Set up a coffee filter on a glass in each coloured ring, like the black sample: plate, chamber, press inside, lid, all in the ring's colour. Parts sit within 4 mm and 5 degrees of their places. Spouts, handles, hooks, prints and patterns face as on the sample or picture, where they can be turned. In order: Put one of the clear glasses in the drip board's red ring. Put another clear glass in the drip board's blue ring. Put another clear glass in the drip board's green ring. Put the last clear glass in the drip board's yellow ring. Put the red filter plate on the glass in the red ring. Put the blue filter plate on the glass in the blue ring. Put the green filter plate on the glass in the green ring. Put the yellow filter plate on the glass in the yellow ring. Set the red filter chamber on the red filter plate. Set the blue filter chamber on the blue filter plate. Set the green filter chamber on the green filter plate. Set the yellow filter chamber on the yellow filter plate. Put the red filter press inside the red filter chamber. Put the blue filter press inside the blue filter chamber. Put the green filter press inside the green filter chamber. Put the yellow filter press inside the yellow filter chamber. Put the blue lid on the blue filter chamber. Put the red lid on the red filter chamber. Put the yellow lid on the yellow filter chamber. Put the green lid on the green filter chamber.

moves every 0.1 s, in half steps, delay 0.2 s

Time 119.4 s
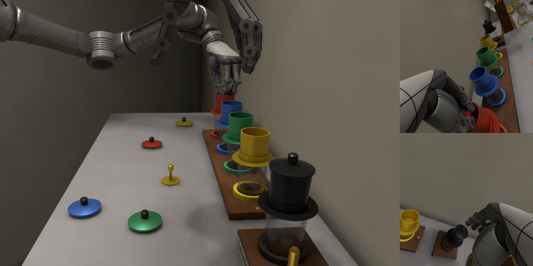C518 R500512364500600500598500479104t509490633i525612635m507613635r489613631e432474293 L516547483507599491439512578006t517462634i526440635m506438635r489453560e416524525

L494472500500492500500t499508500i500490500m500492500r500502505
L492468508500484500500r500503507
L491470524500474500500t499504500r500503507
L492480538500466500500i500498500r500501506
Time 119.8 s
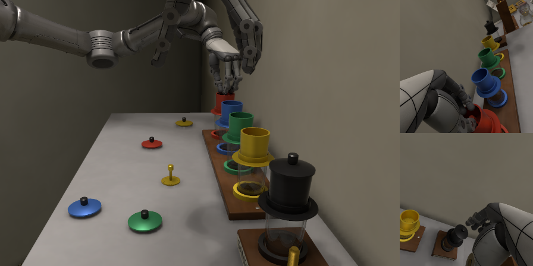C518 R500512364500600500598500479104t509490633i525612635m507613635r489613631e432474293 L515543484508599491436512576020t516468634i526433635m506431635r489455563e415522527

L494490546500464500500
L498500548500462498500
R498498498 L500506548500462498500r500500501
L502508546500464500500
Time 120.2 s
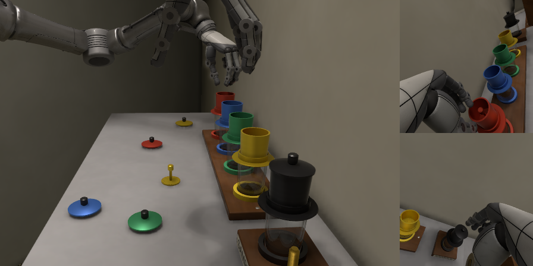C518 R500512364500600500598500479104t509490633i525612635m507613635r489613631e432474293 L515540493510599493419512557025t515470634i526429635m506429635r489457570e409522532

L502510546500464500500
L504510546502462500500
L504512546502462500500
L504512546502462500500
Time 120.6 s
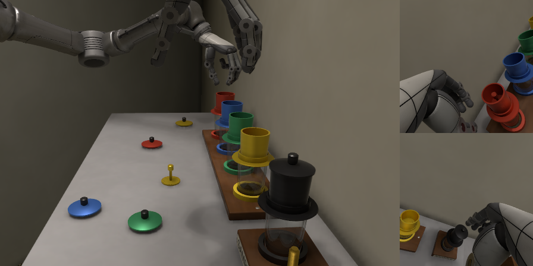C518 R500512364500600500598500479104t509490633i525612635m507613635r489613631e432474293 L516542503511599495406512533025t515470634i526429635m506429635r489457571e405524534

L504514546502462500500
L504516544502464500500
L504516544502464500500
L506516544502462500500
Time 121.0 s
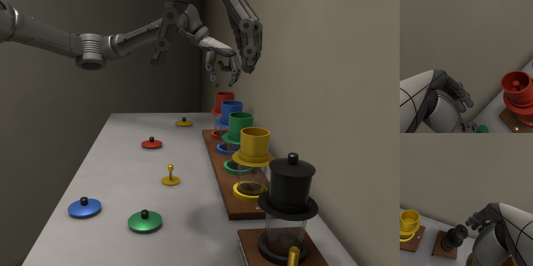C518 R500512364500600500598500479104t509490633i525612635m507613635r489613631e432474293 L517546514512599499401512505025t515470634i526429635m506429635r489457571e404527534

L506516544500462500500
L506518542502464500500
L506520542502464500500
L506518542502462500500
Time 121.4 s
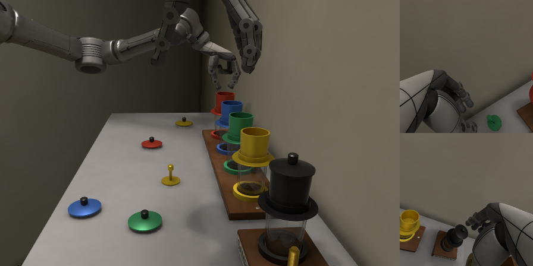C518 R500512364500600500598500479104t509490633i525612635m507613635r489613631e432474293 L519550524512599502403512478025t515470634i526429635m506429635r489457571e405530532

L506518544502462500500
L508520542502462500500
L508520542502462500500
L508520540502464500500
